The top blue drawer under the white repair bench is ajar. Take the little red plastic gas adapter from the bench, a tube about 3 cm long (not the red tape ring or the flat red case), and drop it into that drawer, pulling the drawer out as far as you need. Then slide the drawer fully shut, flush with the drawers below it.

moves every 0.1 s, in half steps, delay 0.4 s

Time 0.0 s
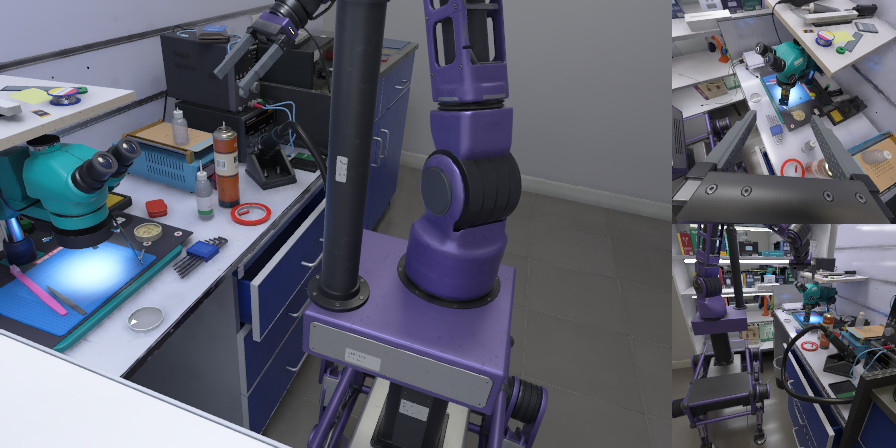C532 R455562465441564451436499577080e536488427

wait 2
Re513500507
Re521502512
Re520502514
Re520502514
R500502500e520502514
R501504499e519502510
R506516491503508494500e513496490
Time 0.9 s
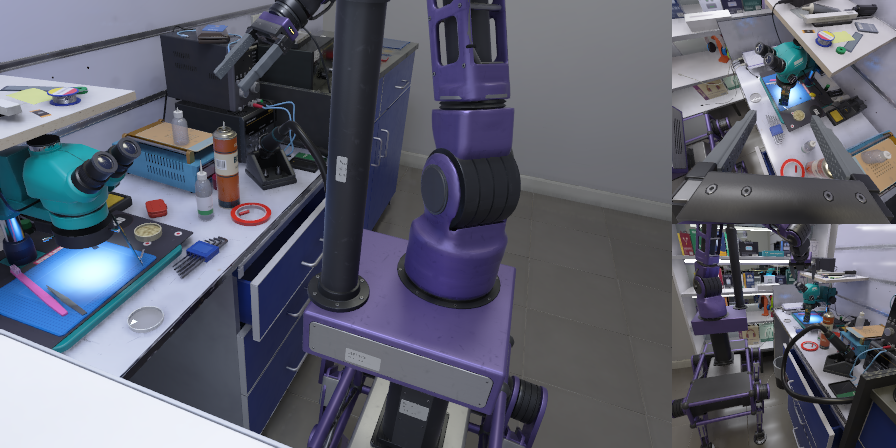C532 R455562465441564451436499577080e539489429

R510530484504514490500e509488473
R507522487503510494500e507492482
Re510498498
hold
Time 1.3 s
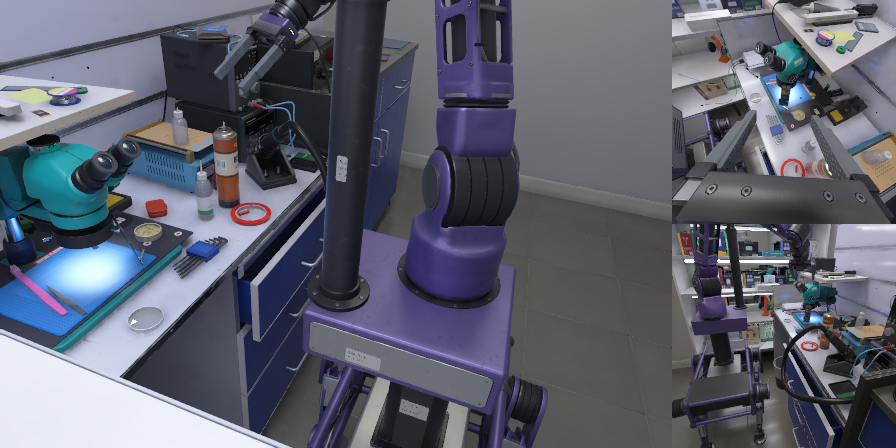C532 R456563465441564452436499577080e543489430

R506516494503506494495e510498493
R512544481505518486500e509490470
R515546481507520484500e508488466
R507524490503512491500e508494486
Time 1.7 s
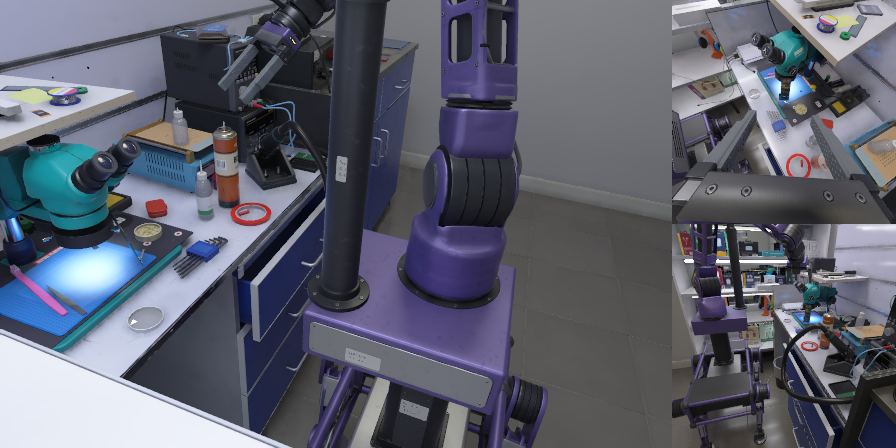C532 R457567463440567456441500581080e545488428

Re510500504
R503506500501502499485
R510532493504510490500
R518560487508522480483e501494476
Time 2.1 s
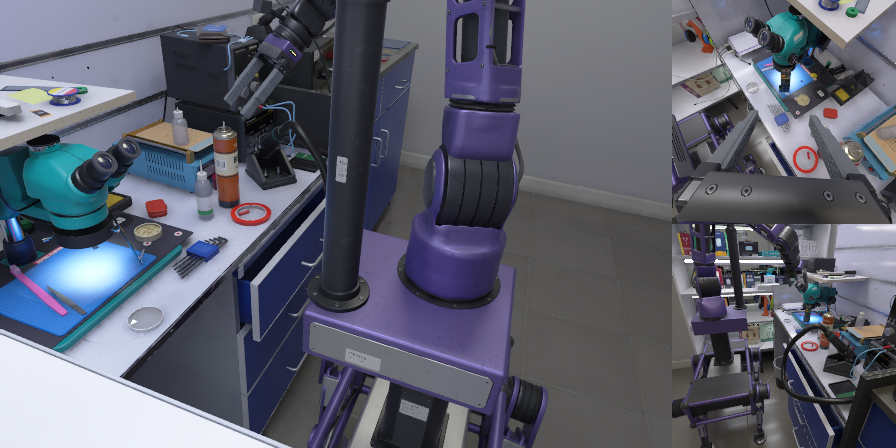C532 R459573460442573464449502586075e546486423

R522574488511528477500e505494480
R525580494511528477481e500498492
R525584500508528477500
R526588505507530479480
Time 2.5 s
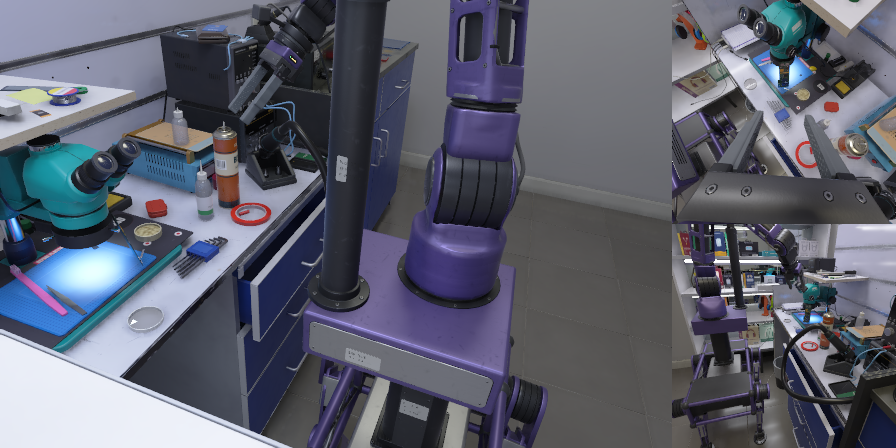C532 R460577460443576468454503589060e547486422

R527592515507532482500
R529594522507532482487
R527596529505534486500
R525596535503536491500
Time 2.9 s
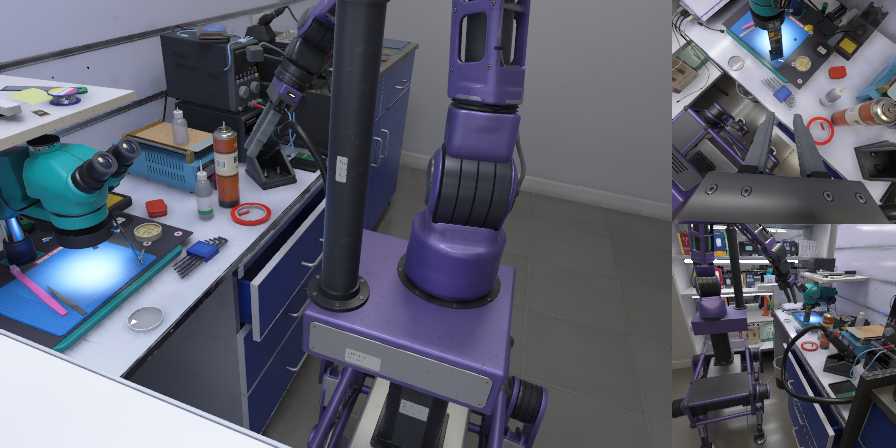C532 R465595458452587485474502597027e547485421

R525588538501534496500
R520576536501528499500
R515556528500522500500
R510536518501514501500
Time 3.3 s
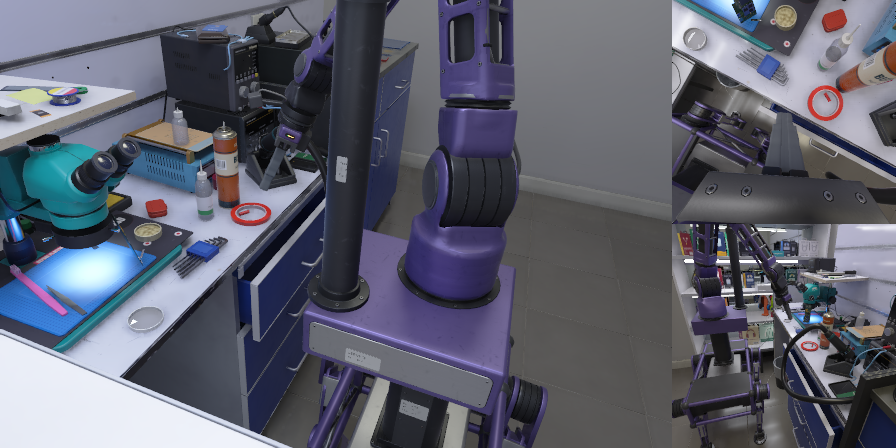C532 R471615462462592499499500600000e542489430

R506516508501506501500
hold
hold
hold
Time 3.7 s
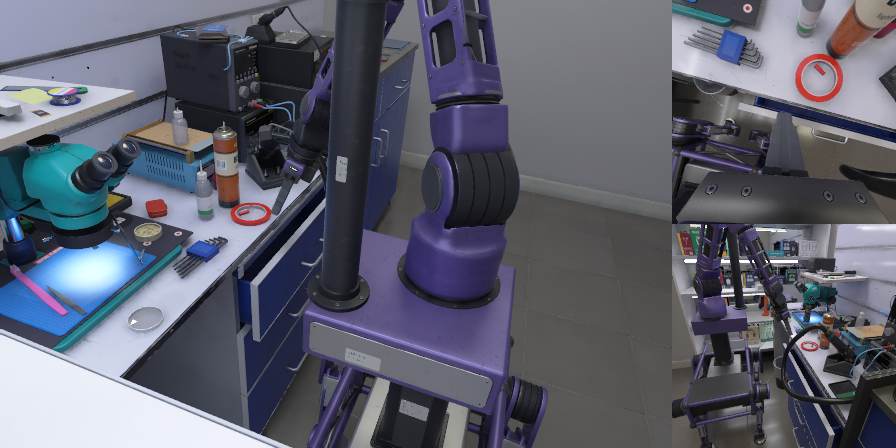C532 R475632470464593507521500598000e536497443

R499526501500506500500
R497552503500510500500
R494570503500514500500
R496574501500514500500
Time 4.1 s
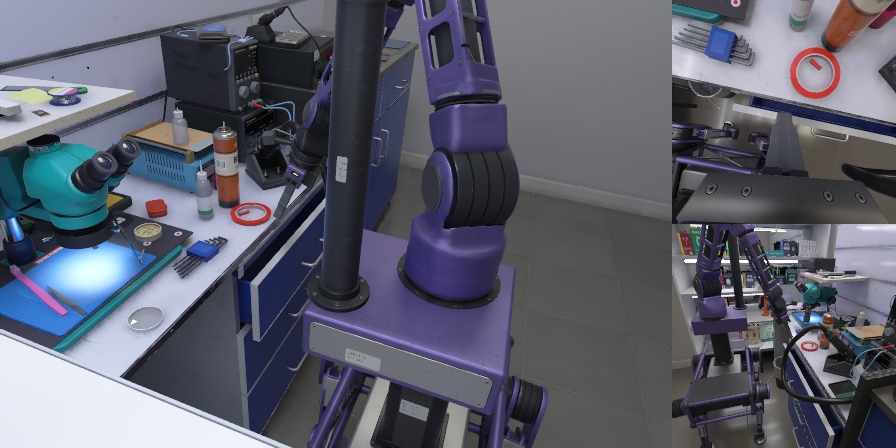C532 R476634471464593509523500597000e537498446

R494564503500510500500
R492550506500506500500
R487542504
R487538504
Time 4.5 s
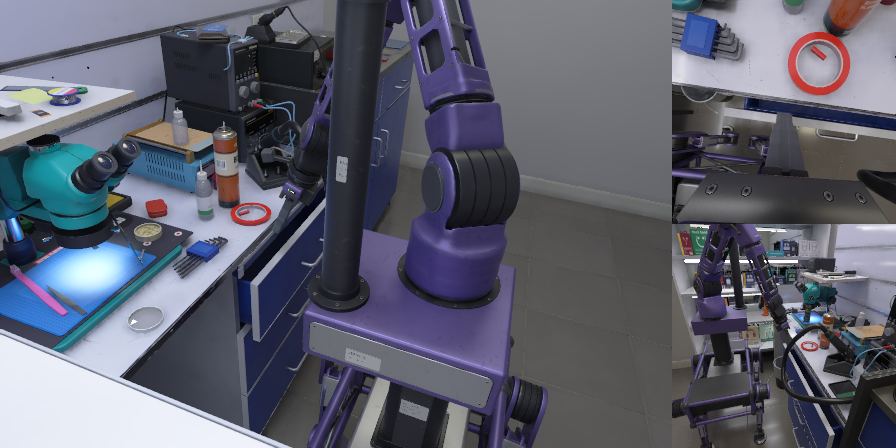C532 R475648471465593512532500595000e531508457

R487538504
R490536504e478532517
R508528497501494499500e489522511
R534518485501488496500e514510511
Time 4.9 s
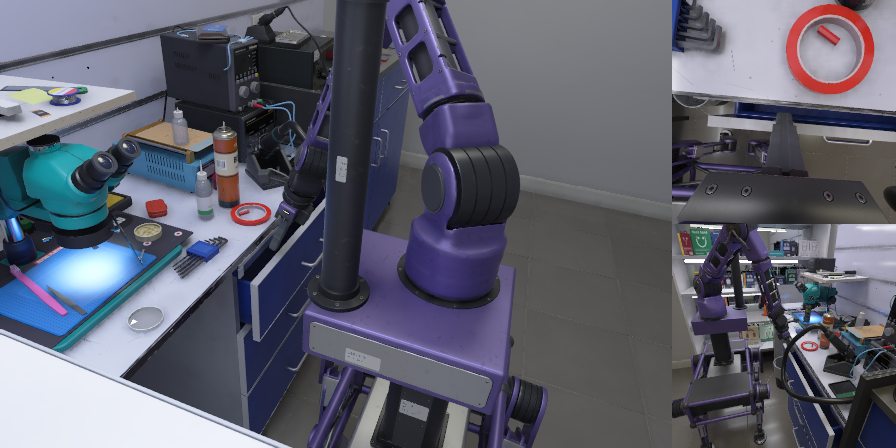C532 R473658472465593513535500594000e528517464

R565510474498482493500e537500511
R591510463496476490500e548494511
R593508462496476490500
R584506465497478492500
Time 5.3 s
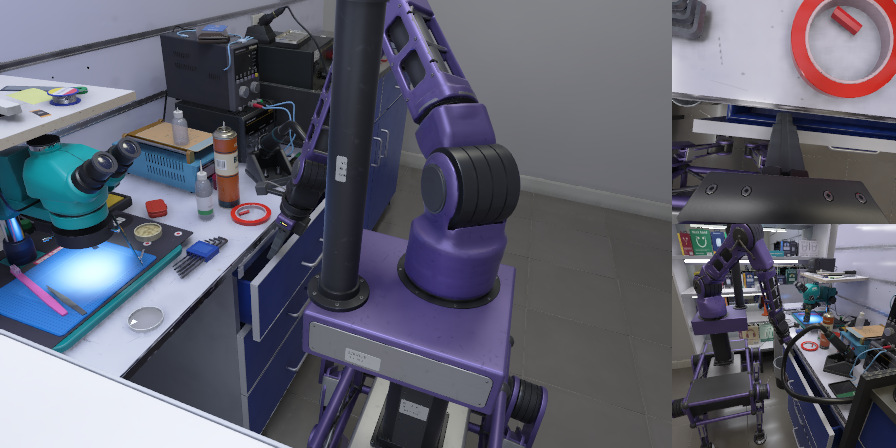C532 R472664472465593513531499595000e525522467

R567506474497484492500
R549506481497488494500
R528504488
hold
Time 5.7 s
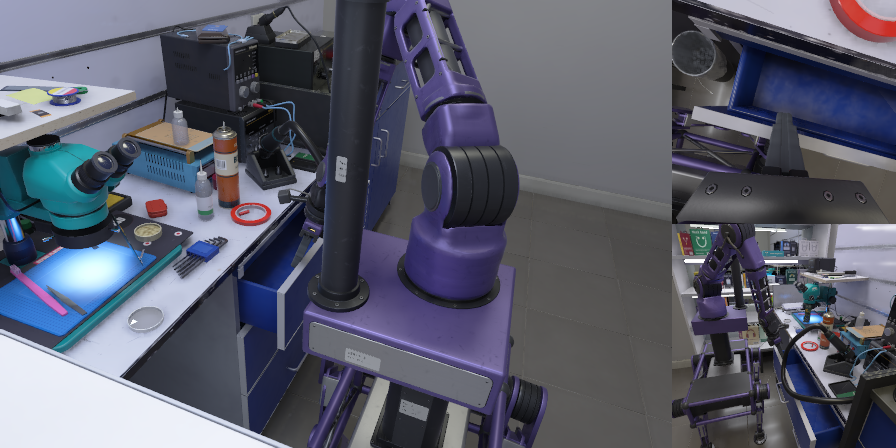C532 R488664466468595506516499599000e534520468

hold
hold
R503490500500490497500
R494474503500480497500
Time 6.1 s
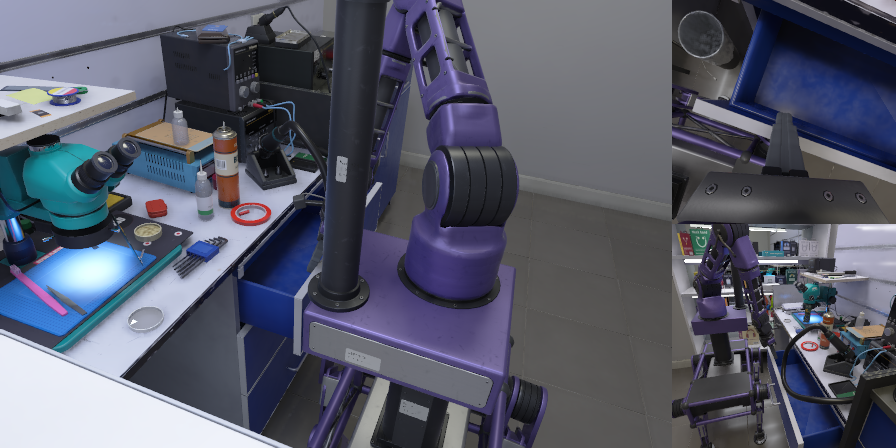C532 R495664463470595503508500600000e539519468

R485454507499472499500
R478446509499466499500
R475442512500462500500
R468440513500462500510
R457440525500464500507
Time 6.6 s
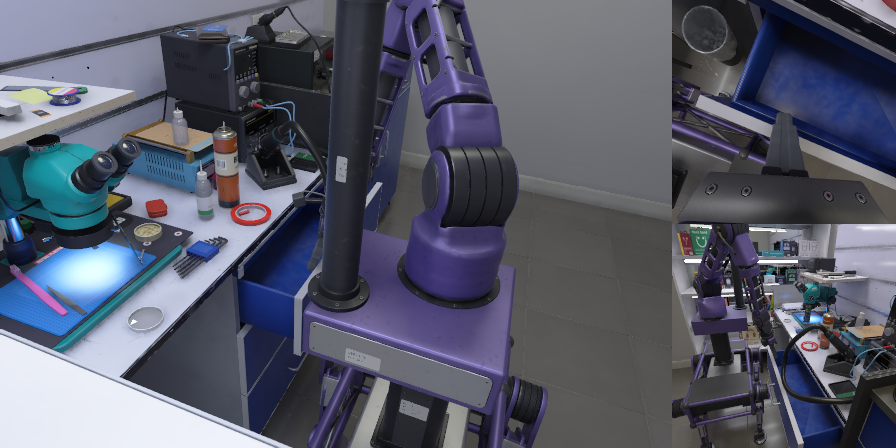C532 R495662463470596501501499600000e539516466

R444440532499464501510
R436442541499466501500e501498499
R429444548499468501511
R427458555497472503500
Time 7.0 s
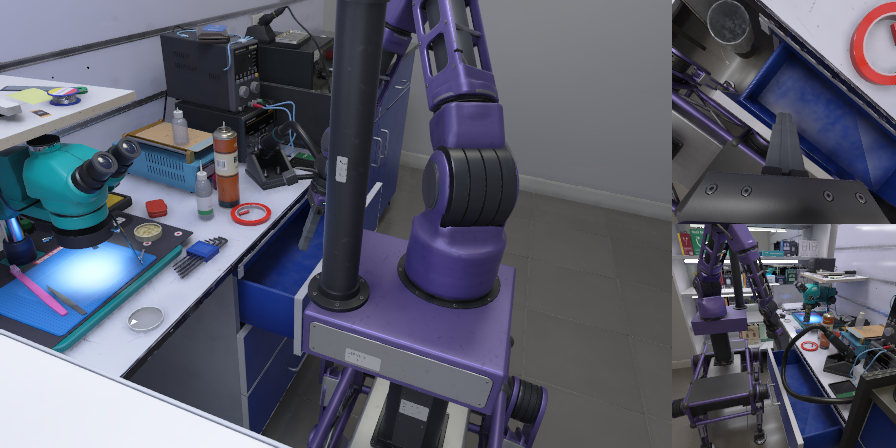C532 R488647466472596492471500596009e540506457

R426472562497476503500
R436496563497484503500
R447514560499490504500
R465518547499494504500
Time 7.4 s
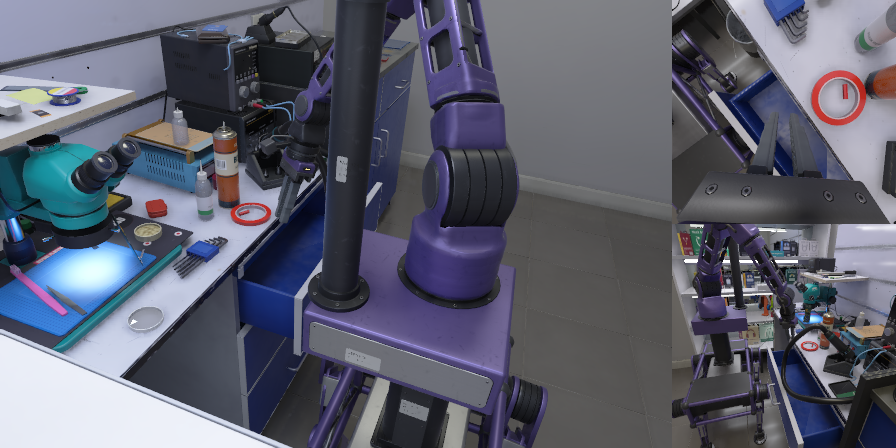C532 R475636474474595485450500586016e539506457

R476512530
R489506514500500503500
hold
hold
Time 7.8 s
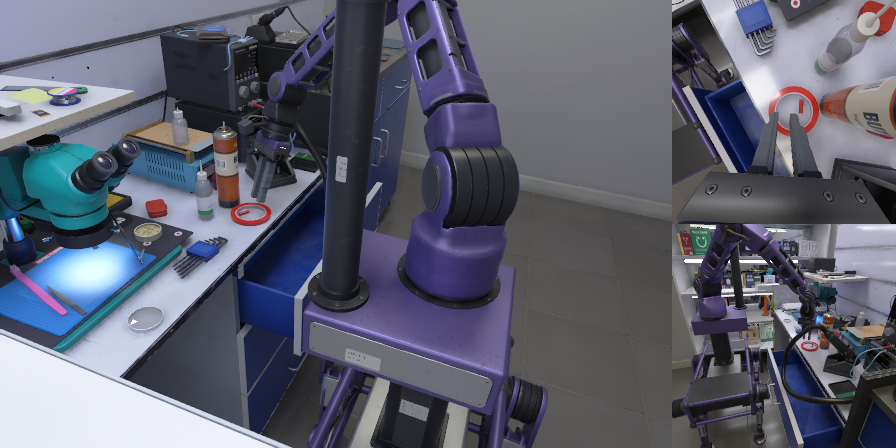C532 R461634488474594479438500579016e533516465

hold
R493512496500498500500
R486526492
R486528492500498500500
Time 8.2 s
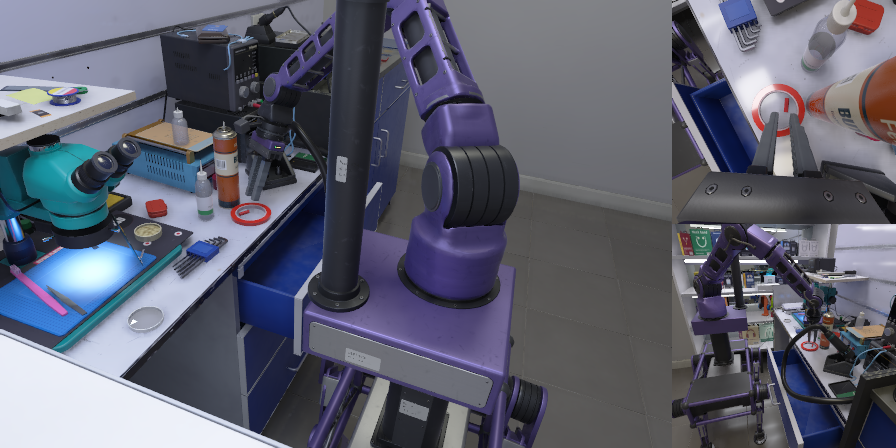C532 R458636492473594479437500578016e532520468

R494522494500498500500
R497520497
R497518497
R499518499
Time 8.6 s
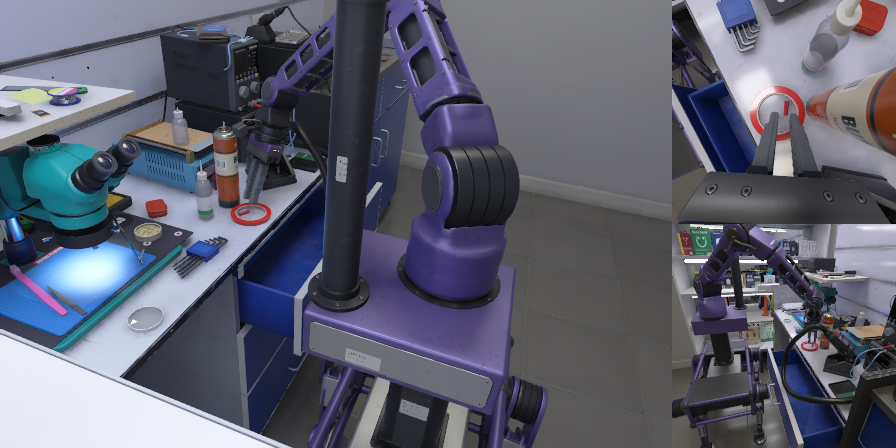C532 R457639491473594478437500577016e530522468

R500516500
R500508500
hold
R500500500500500500497
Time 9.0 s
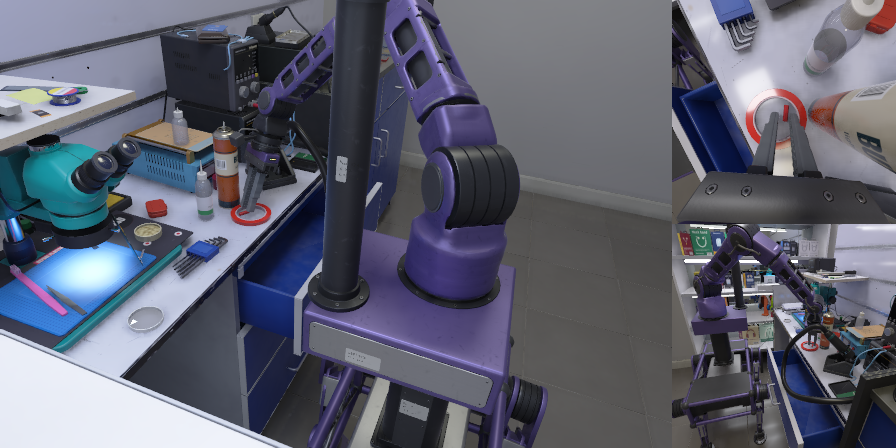C532 R455643490473594478436500577016e528525470

hold
R500500500500500500497
hold
R500500500500500500497
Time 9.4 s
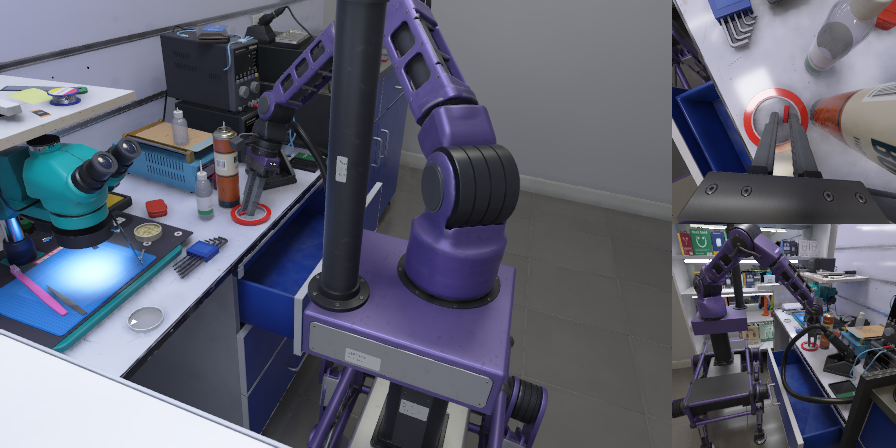C532 R455645490473594478436500577016e528526470

hold
R500496500
R504478501
R507460504
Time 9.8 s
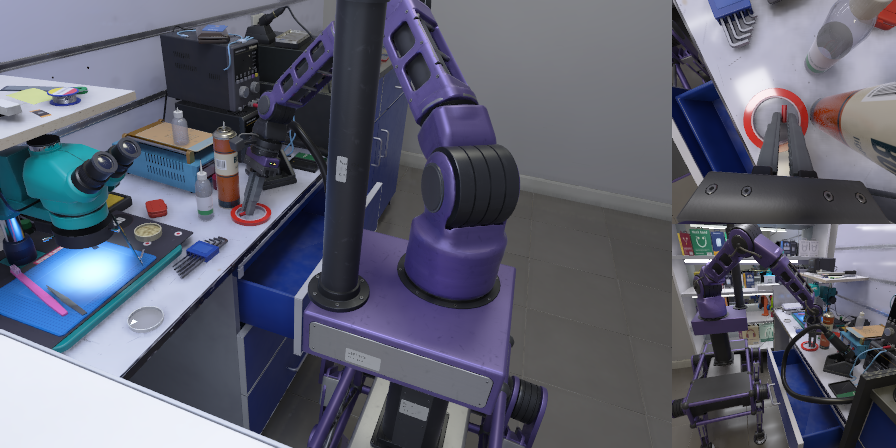C532 R455645490473594478436500577010e528526470

R507458507e517478491
R506468506e514486494
R503482503e507492496
hold
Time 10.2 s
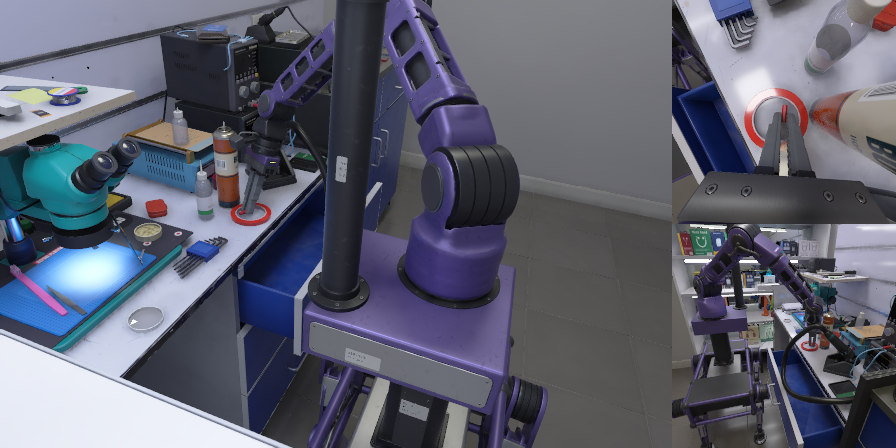C532 R456642490473594478436500577007e529523469

hold
hold
R514500480
R530500457501500499500
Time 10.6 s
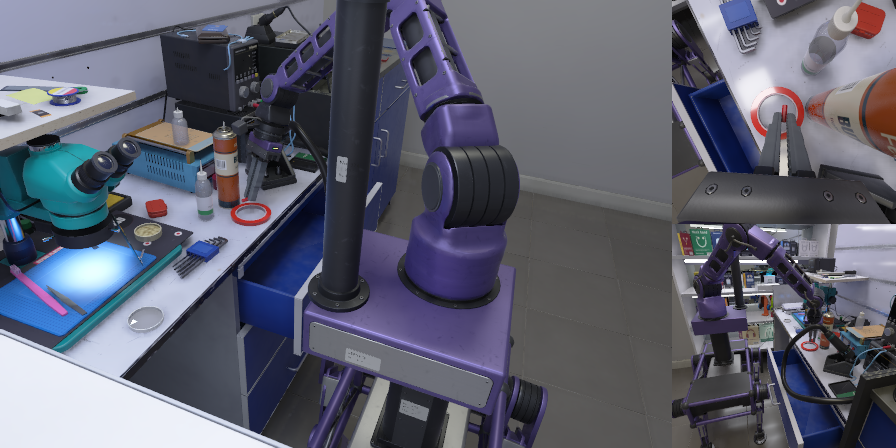C532 R457636491473594478436500577007e531521468

R544498437503500497500
R551500424
R555504420501500499500
R554514421
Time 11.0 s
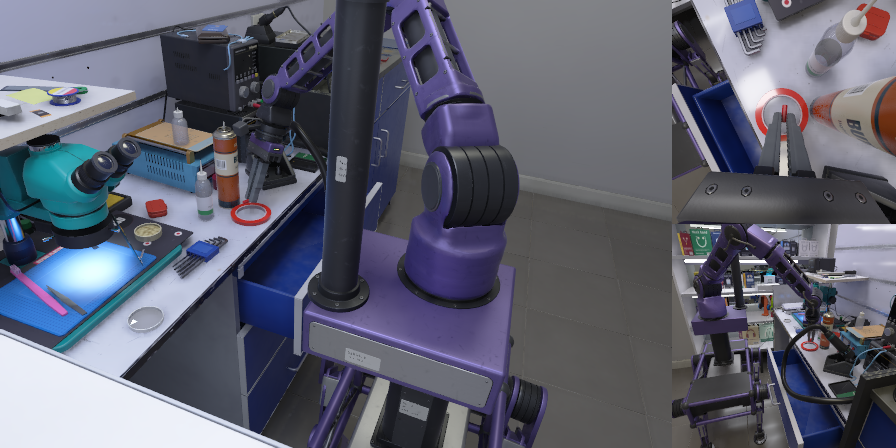C532 R459636488474594478436500577007e532520467

R543542436
R530570451
R518588470497500500500
R508596486
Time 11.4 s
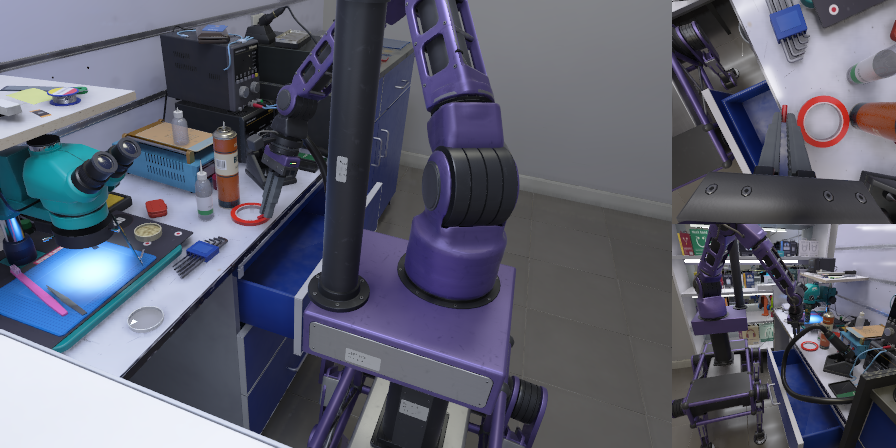C532 R470637472475595480436499577007e536510460

R504600493499500501500
R501598496
R499598499499500501500
R497598500
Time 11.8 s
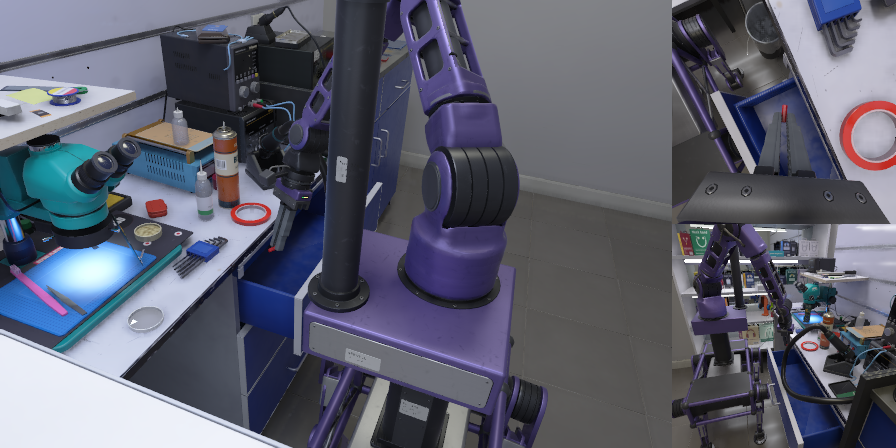C532 R476656462475594479436500577007e533518466

R499590501
R499574501
R500554500
R499534501501502501511
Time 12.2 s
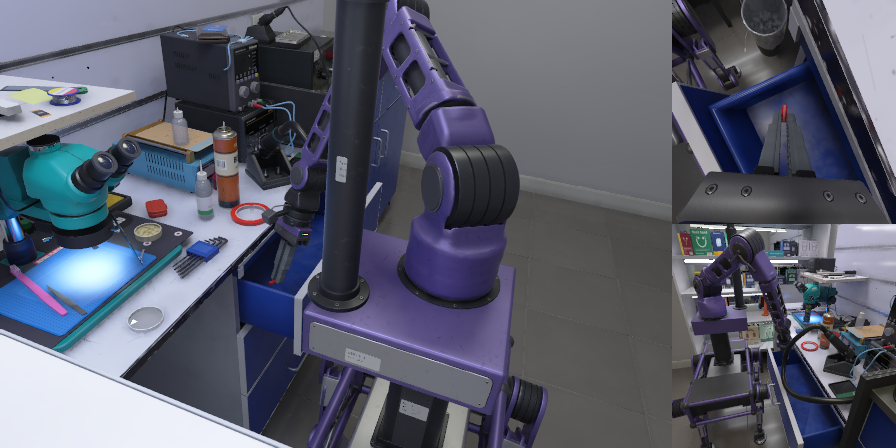C532 R476675462474594478436500577007e529532474

R499516501
hold
R500500500
hold
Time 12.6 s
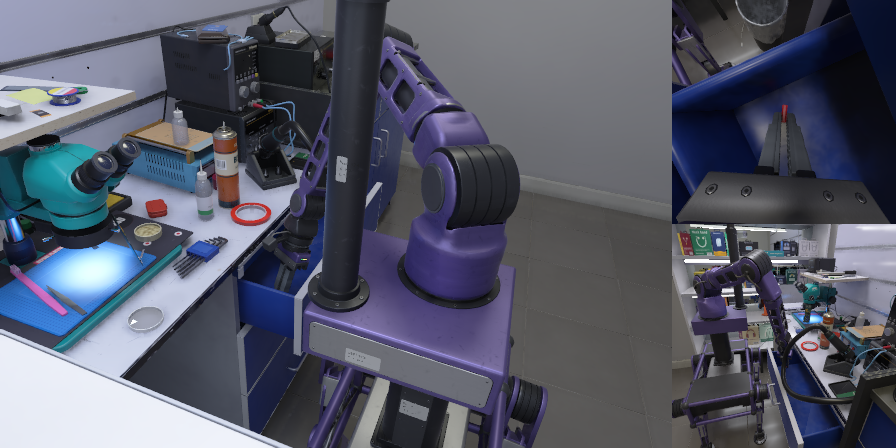C532 R476690462473594478436500577007e525548479

hold
hold
hold
hold
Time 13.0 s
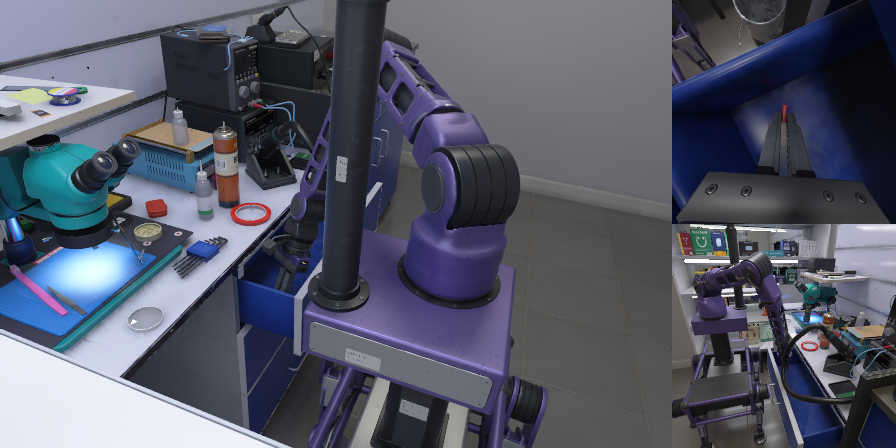C532 R476691462473594478437500577014e524549479

R503472500501500499500
R506442497
R510418496
R514404497500500497500e532412470
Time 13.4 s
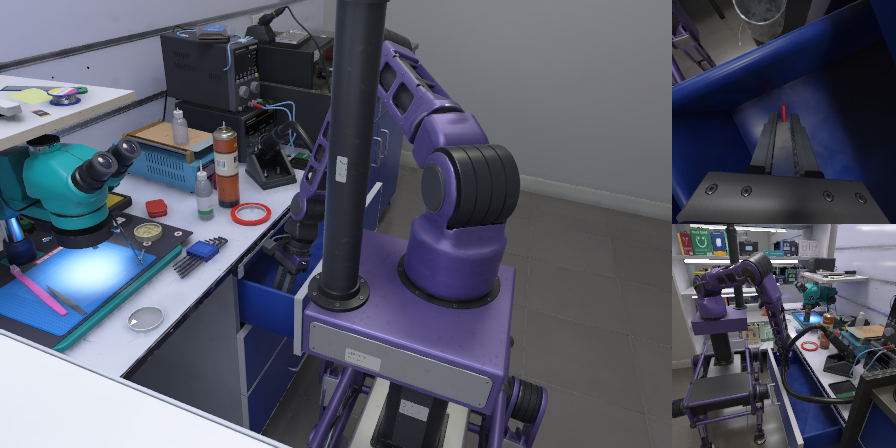C532 R476691462473594478437500577018e524549479

R521398495
R534402494501500499500
R552410492501500499500
R566424489500500497500
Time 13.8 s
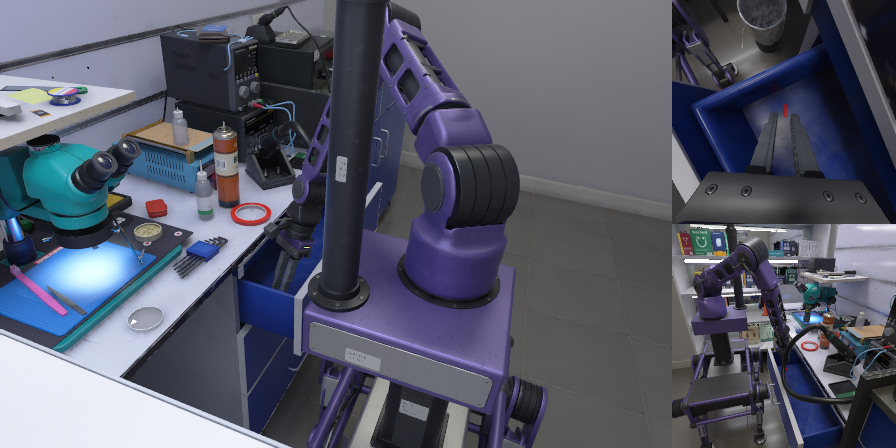C532 R477677461474594479437499578018e526538476

R582452485
R593480479
R596504476
R586524477500502500500
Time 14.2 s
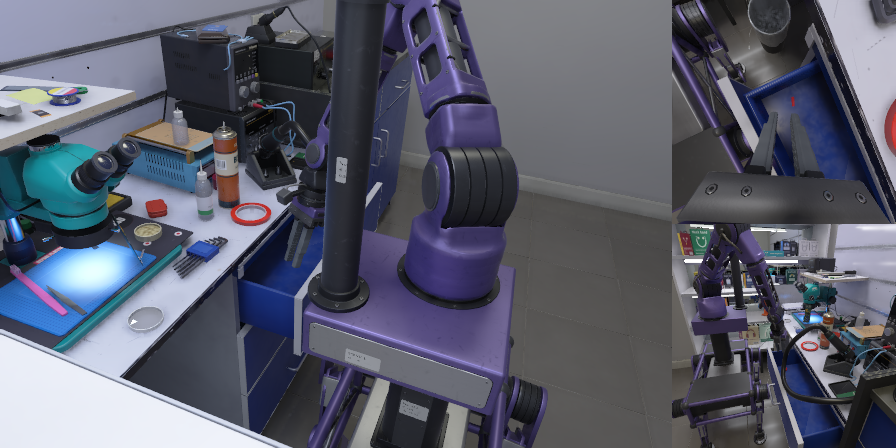C532 R489654460476595481437500578018e541514464

R556550485499504501500
R521566495497506500500
R492556506497508500500
R472534509499508501500
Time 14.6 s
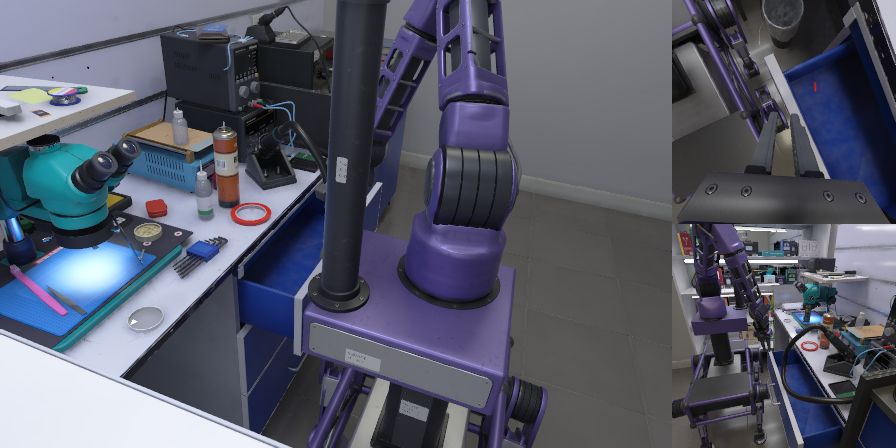C532 R507653455476595481437500578018e552510462

R461516515501508501500
R452504518501510501500
R447500518499518501500
R432500521500526503500
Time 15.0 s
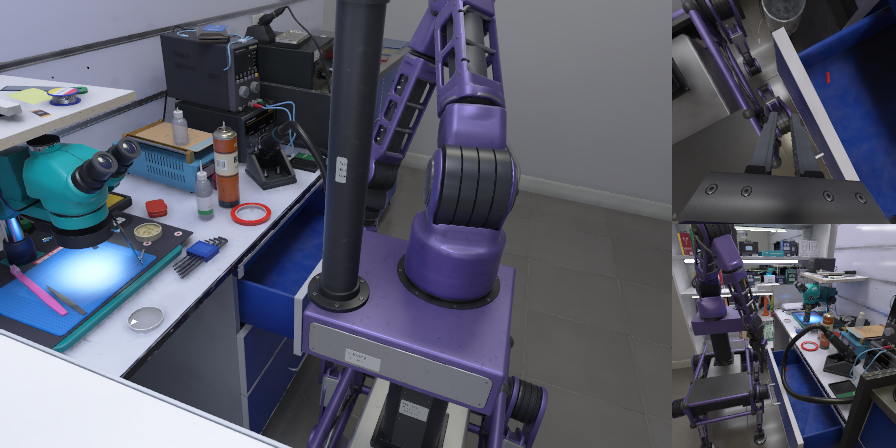C532 R509665455473594480442500581018e553522471

R430500521501530504500
R428500522501532504500
R427500521501532504500
R427500521501532504500
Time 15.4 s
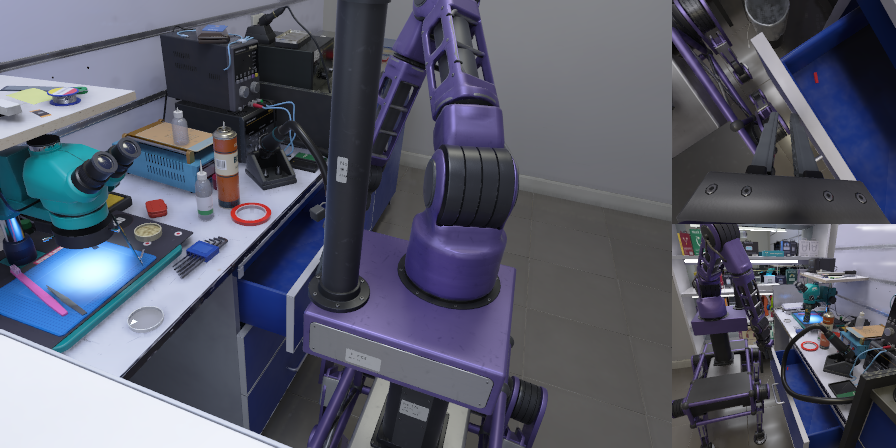C532 R500666458472594483450501587017e548523472

R430500521501532504500
R432500521501530504500
R441500518501526504500
R451500516501520504500
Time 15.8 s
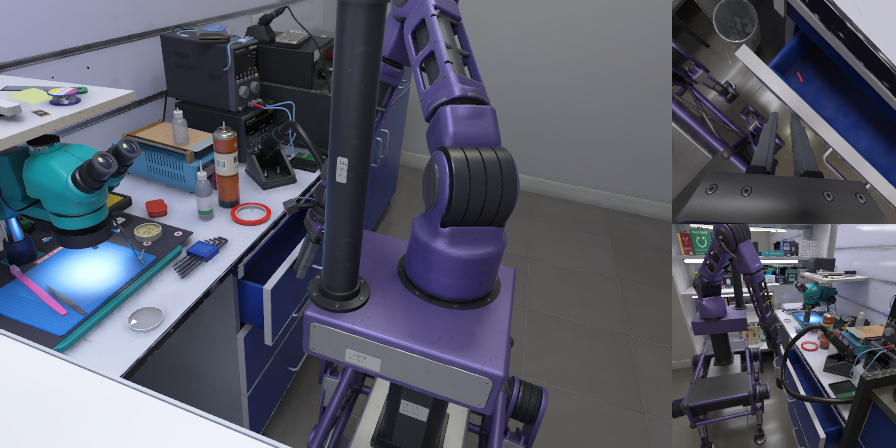C532 R485666462467594491476501597017e537524471

R463500512501512504500
R470500510
R475500509
R475500509
